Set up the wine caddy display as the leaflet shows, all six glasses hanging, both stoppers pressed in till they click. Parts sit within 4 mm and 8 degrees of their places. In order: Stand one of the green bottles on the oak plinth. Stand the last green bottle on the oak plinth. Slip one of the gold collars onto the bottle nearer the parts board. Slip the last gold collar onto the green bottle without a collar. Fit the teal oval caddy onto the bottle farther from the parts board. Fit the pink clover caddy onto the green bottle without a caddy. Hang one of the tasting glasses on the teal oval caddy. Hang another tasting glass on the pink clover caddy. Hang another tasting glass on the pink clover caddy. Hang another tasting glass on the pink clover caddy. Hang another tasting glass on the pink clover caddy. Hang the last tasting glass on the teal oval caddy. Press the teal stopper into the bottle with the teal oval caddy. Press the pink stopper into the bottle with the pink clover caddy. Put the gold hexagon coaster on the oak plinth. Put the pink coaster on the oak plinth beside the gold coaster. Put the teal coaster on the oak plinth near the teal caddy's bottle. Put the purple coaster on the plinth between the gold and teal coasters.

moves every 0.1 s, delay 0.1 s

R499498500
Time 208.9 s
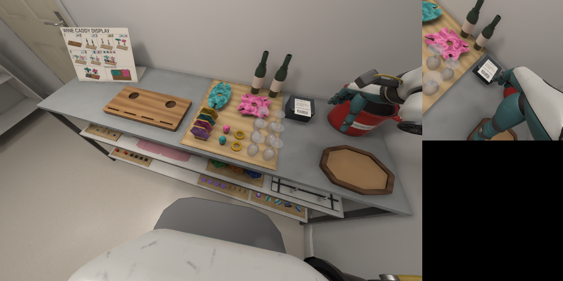C556 R600586331500600500518500598096t515488623i521606624m504606625r487607622l472604602e613506233 E510554

hold
Ri501500500r500489501l500498501
R498499499i502500500m501500500r500458494l502476507
Ri502500500m502500500r502437467l506446496
Rm502500500r503449447l507439468
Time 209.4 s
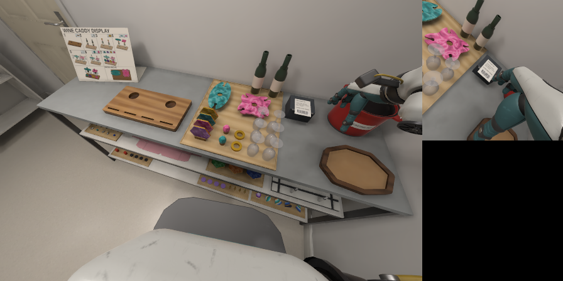C556 R600586330500600500518500598096t515488623i522605624m504606625r487577620l473589608e613506233 E510554

Rr502476456l505461455
Rl501489465
Rr500500496l500501484
Rr500500498l500501494
Rr500501496l501500497 B502502504
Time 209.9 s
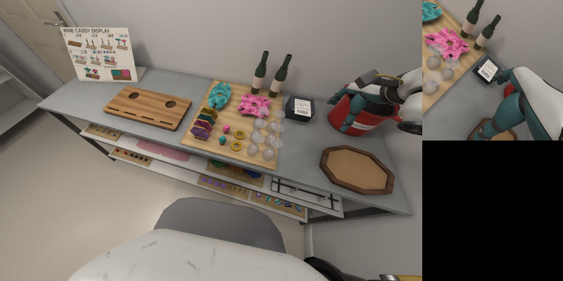C556 R600586330500600500518500598096t515488623i523606624m506606625r490539570l478539562e613506233 E510554

B506506513
Rr500500498 B511512526
Rr500500499 B517519539
B522524550
B526529559
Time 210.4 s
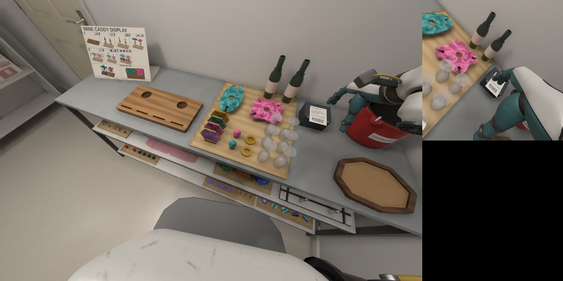C556 R599586331500600500518500598096t515488623i523606624m506606625r490540566l479539560e613505231 E510554

B528533566
B530536571
B531537575
B531537576
B530536574
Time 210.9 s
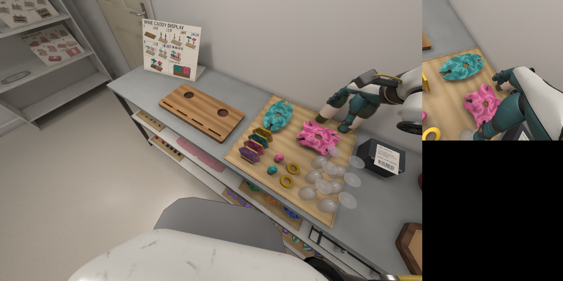C556 R599586330500600500518500598096t515488623i523606624m506606625r490540566l479539560e614505227 E510554

B529534568
B526531562
B522526553
B518520543
B514514531
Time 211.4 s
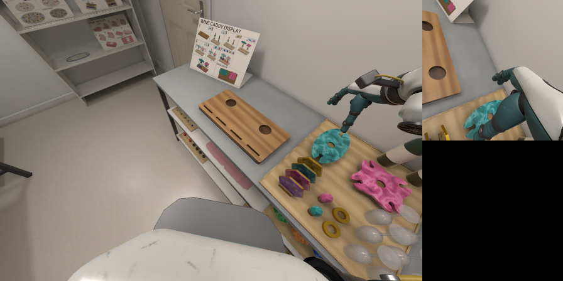C557 R600586330500600499518501598096t515488623i523606624m506606625r490540566l479539560e615506228 E510554

B508508518
hold
hold
hold
hold
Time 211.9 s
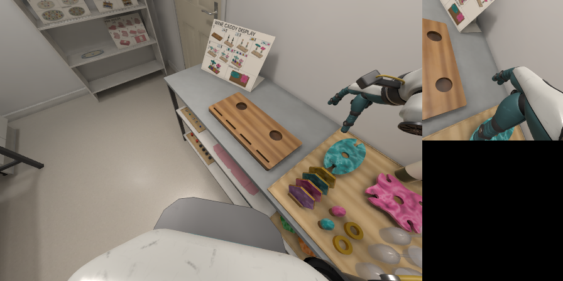C556 R600586330500600500518500598096t515488623i523606624m506606625r490540566l479539560e614507232 E510554

hold
hold
hold
hold
hold
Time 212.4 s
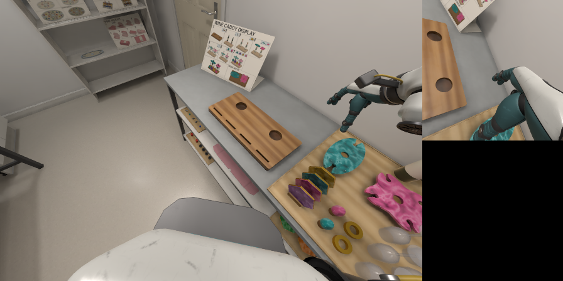C556 R600586330500600500518500598096t515488623i523606624m506606625r490540566l479539560e613506233 E510554

E486497
E459492
E425486
E396480
E379477
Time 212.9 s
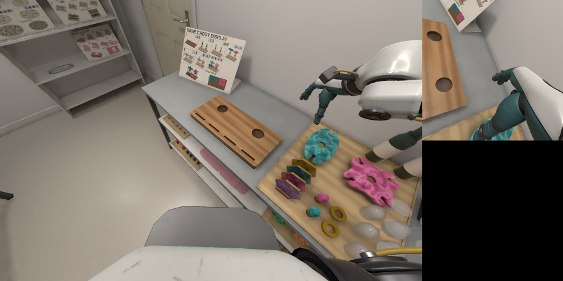C554 R578587348500600500498500600096t515488623i523606624m506606625r490540566l479539560e611506255 E499551

E379477
E397480
E430486
hold
hold
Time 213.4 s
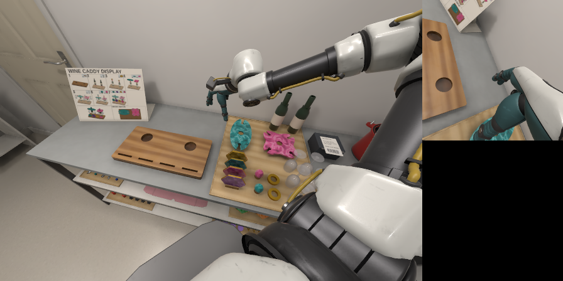C548 R504589371500600500445500584096t515488623i523606624m506606625r490540566l479539560e581509310 E466545

hold
hold
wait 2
R501498500t500501500i500499500m500499500
R509497505502502498500t500512501i500485501m500488500
R521495511505505495500
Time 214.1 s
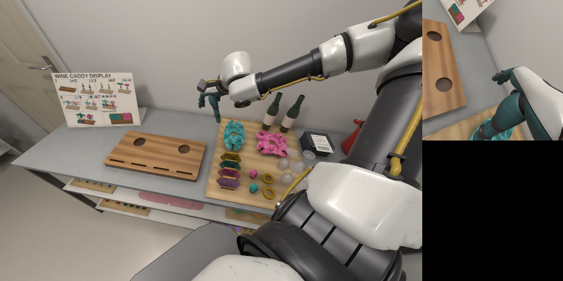C547 R502589371500600500444500583096t515488623i523604625m506606625r490540566l479539560e581510311 E465545

R534493516507508492500t500514501i501487500m500488500
R544493519507511490500t500511500i501489500m500488500
R551493520505514490500t500511500i500495500m500488500
R554494520503517491500t500505500i500495500m500495500
R555494521500520494500t500501500i500499500
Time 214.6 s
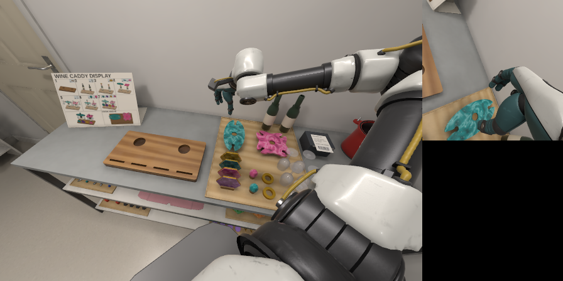C547 R520586379513599508457499590063t515507624i524584625m506586625r490540566l479539560e592524310 E465545

R556494522497522497500t500506500i500495500m500497500r500501499l500500499
R557495523494525501500t500502500i500499500m500497500r500501500
R557496523492526505500t500508500i500496500m500495500r500500499
R558495523492527509500t500499500i500501500m500499500r500500501
R559494522493526510500m500501500
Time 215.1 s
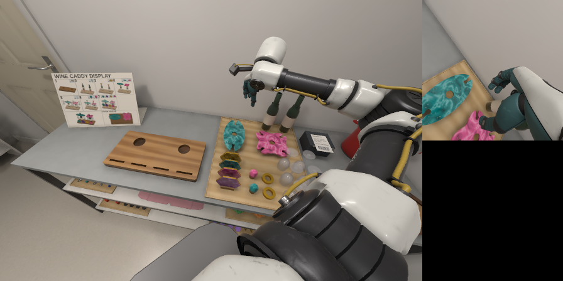C547 R548585390515599495494506600054t515513625i524581625m506582625r490540566l479539559e599546309 E465545

R558494521496523508500e495526505
R558495521499519504500m500501500e496513504
R558495520502516499500e493521506
R558495520504514495500e485534512
R556498520504511494500
